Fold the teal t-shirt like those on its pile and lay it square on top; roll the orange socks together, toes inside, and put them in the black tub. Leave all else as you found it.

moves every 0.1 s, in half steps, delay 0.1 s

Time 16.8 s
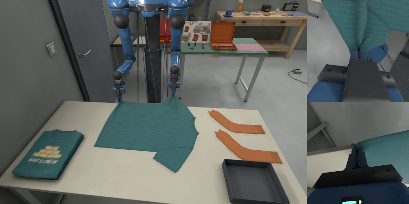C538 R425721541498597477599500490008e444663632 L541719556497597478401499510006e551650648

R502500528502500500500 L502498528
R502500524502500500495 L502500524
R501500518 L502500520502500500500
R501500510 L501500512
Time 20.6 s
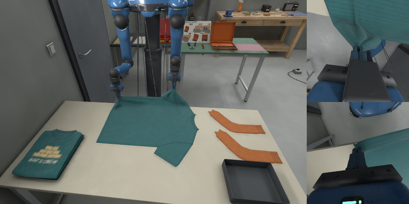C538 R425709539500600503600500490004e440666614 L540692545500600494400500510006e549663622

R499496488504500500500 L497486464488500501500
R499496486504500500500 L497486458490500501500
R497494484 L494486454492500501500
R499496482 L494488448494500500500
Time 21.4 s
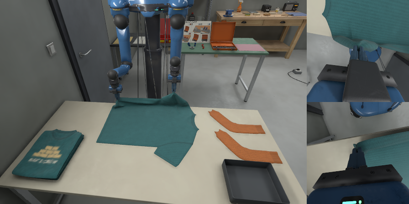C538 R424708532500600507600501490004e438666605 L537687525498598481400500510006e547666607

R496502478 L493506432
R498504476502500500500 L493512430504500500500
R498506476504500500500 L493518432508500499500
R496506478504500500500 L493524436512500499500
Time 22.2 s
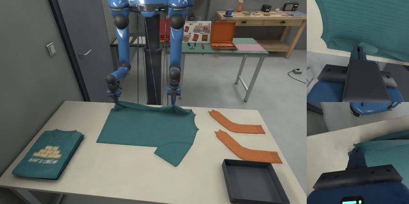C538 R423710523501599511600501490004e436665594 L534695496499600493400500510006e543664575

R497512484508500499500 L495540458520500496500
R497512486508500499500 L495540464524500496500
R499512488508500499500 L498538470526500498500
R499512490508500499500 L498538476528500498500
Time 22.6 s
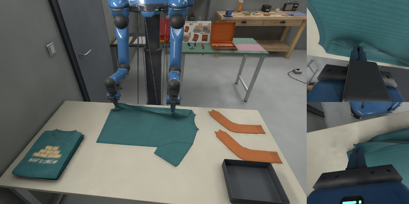C538 R422713519501599517600501490004e435664587 L533704486501600509400500510006e541659559

R499512490506500500500 L499536482528500498500
R500512494506500500500 L499532486528500498500
R500510494506500500500 L499530488526500498500
R500508496506500500500 L499526490522500498500
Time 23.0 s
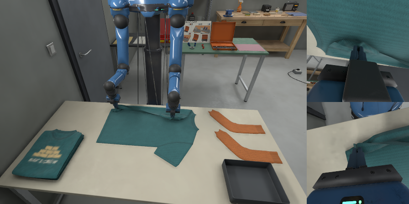C538 R422716517502597523600501490004e434663582 L533712482503595531400500510006e540650543

R500506496506500500500 L500520496518500499500
L500510500510500499500
L500502502
hold
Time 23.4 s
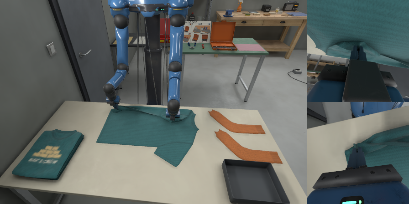C538 R422717516502596526599501490004e434662579 L533717480504590544400500510006e538639530

hold
hold
hold
R500498502498512500500 L500498500492502501500
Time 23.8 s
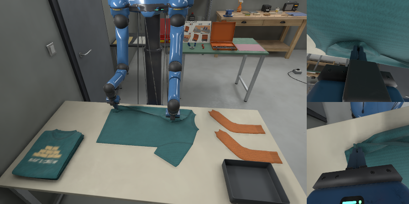C538 R422717516502596526599501490004e434662579 L533717481504590543400500510006e539639531

R500492504496522500500 L500492502486502501500
R500490506494526500500 L500488506482500501500
R500488506492528499500 L500486506478500502500
R500490506492528499500 L501484508478500502500
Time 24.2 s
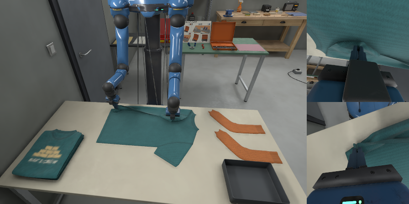C538 R422716516505597523597500477004e434663582 L533715481504594535401500511006e539646539

R500492506492528501500 L501484510480500502500
R502492506492530501500 L501484512480500502500
R503490508492532501500 L501482514478500502500
R503490508492532501500 L501478518478500502500
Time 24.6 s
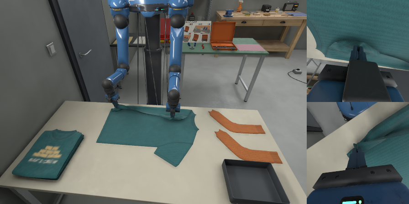C538 R423714518510598515590498456004e434664587 L533712483502598519401500511006e541655551

R501492510492532501500 L502478522480500502500
R501492510492534501500 L504476526482500501500
R503492510492534501500 L504476528484500501500
R503492508492532501500 L502476530486500501500
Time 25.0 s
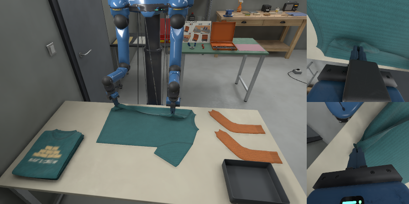C538 R423712520512599507576495435004e435665593 L533707488501600503401500511006e542661564

R503494510494534498500 L503476532488500501500
R501494512498534496500 L503474534490500501500
R501494512502534496500 L503474538492500501500
R503494514506534496500 L503472544494500500500
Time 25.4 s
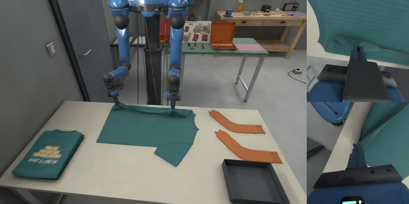C538 R424711522514599499557491418004e436666599 L534701495500600493401501511006e543664575

R503494514506534496500 L506470550494500500500
R503496514506534496500 L506470556
R503496514506532496500 L505474560498500500500
R501496516506532494500 L504484556496500500500
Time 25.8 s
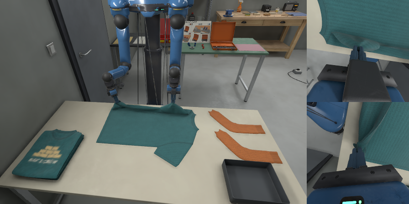C538 R424710525517599499533493406004e436666601 L535695505499599489401501511006e544666586

R501496516506532494500 L506492554
R503498516504532496500 L506498550
R503500516504532496500 L506500546
R503502516506530496500 L505502544
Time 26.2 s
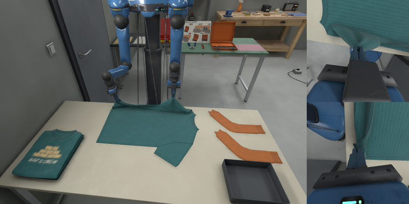C538 R425709528520598498509496400004e437666604 L536692517499599487401501511006e546666598

R503502516508528495500 L505504540
R503504518508526495500 L505504536
R503506518506526496500 L505504532
R503506518506526496500 L504506528
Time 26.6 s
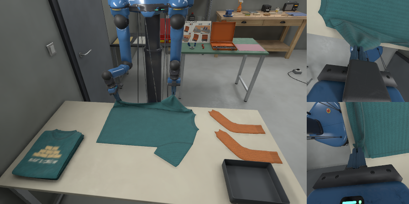C538 R425710532524597498487501401004e438667607 L538693526499599487401501511006e547666607

R503506516506524496500 L502506524
R503504510502514498500 L501502514
hold
hold
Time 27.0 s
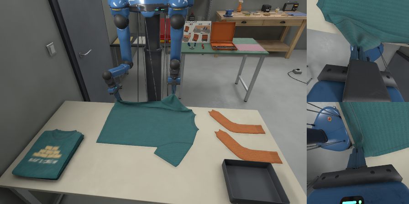C538 R426711535526597497471505404004e439666610 L538694531499599487401501511006e548665613

hold
hold
hold
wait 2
R498500496502504500500 L500500494502500502500
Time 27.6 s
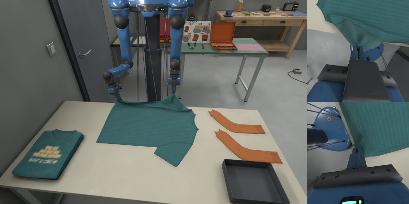C538 R426711535526597497471504404004e439666611 L538694531499599487401501511006e548665613

R497500490504508498500 L499500488
R499500488504512498500 L499500484502498502500
R499500488504514498500 L496500480502500500500
R497500486504514498500 L496500476502500500500
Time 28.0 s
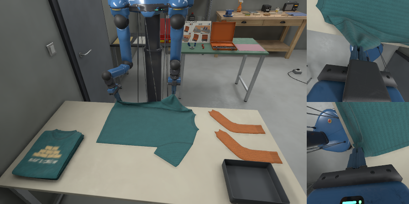C538 R426711533527596497466507406004e439667609 L538694529498599488400499510006e547665610

R497500486504514498500 L496502474
R497500486504516498500 L498502472
R497500484504518498500 L497502468
R497500482506518498500 L495502466
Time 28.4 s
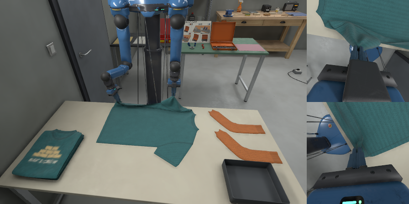C538 R425711530528596497456510411004e438666606 L537695523498599489400499510006e546666603

R497502482506518498500 L495504464502500500500
R497502482506520498500 L497506462
R497502482506520496500 L497508460504500500500
R497502482506520496500 L495516456508500499500
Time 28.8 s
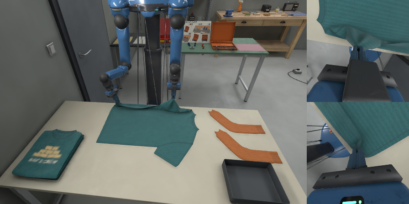C538 R424712526530595497444515418004e436666602 L536696515498600490400499510006e545667595

R497504482506520496500 L494522454510500499500
R497504482506520498500 L497526456512500499500
R499506484506520498500 L497530458514500499500
R499508484506520496500 L497530460516500499500
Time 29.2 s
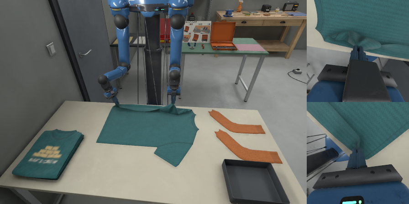C538 R424713522532595497433521429004e434666598 L535700506499600498400499510006e544666582

R497510486506520496500 L497530462516500497500
R497510488506520498500 L497528466518500497500
R497510488506518498500 L498528470518500499500
R497510488506516498500 L498528474520500498500
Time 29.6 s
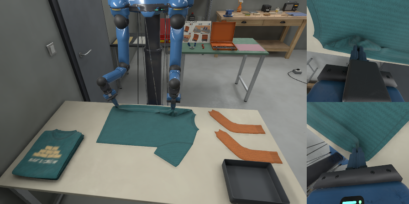C538 R423715519534594496424525441004e433666595 L535707497501599512400500510006e543662569

R497510488506514498500 L498526476524500498500
R499510490506514498500 L498524478524500498500
R499508492504514498500 L499522482522500498500
R500508494502512498500 L497518486520502498500
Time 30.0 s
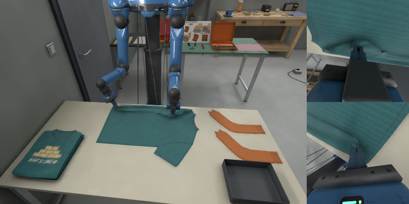C538 R423717517536593497418530451004e432665593 L534713492502596529400500510006e541656554

R498506494502510498500 L497514490518500499500
L500508494510500499500
hold
hold
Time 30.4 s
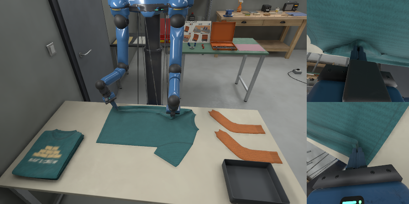C538 R422718515537593496415532457004e432665592 L534717489504591541401499510006e540650544

hold
hold
R498500500502500500510 L500502498500500500505
R496500498502500500516 L500502496500500500516
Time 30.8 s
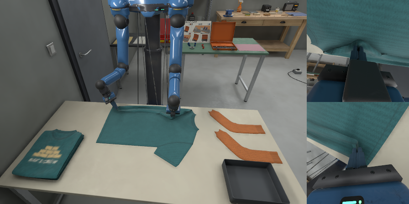C538 R423718516537593495415532457004e432665592 L534717489504591541401499510006e540650544

R494500498500500500500 L500502494
R494500498500500500526 L500502494500500500523
R494500498 L500502496
R494500500500500500515 L500502496500500500511
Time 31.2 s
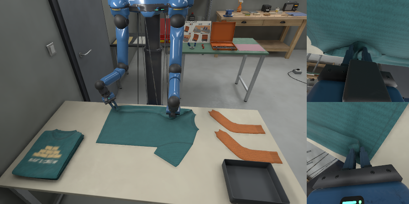C538 R421718515537593496416532457025e431665591 L534718488504591541401499510033e540649542

R496500500 L500502494
R496500498500500500510 L500502494500500500511
R494498498 L500502496
R494498498 L500502496
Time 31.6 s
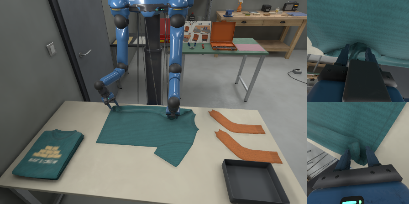C538 R420719515537593496416532457050e431665590 L534718487504591541401499510055e540648541

L500500496
hold
hold
hold
R502488502498496506496 L500494504494500500497
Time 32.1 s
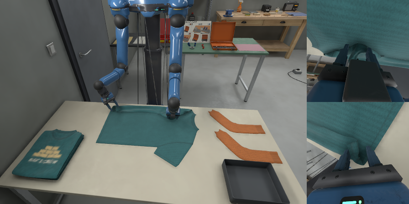C538 R420718515537593496416532457050e430664590 L534718486504591541401499510055e540647540

R506478504497492512492 L500486506490500501494
R510474505497488514500 L501480512486500501500
R515474507497488516492 L501476516482500501489
R517480507497488516500 L502478520480500502500
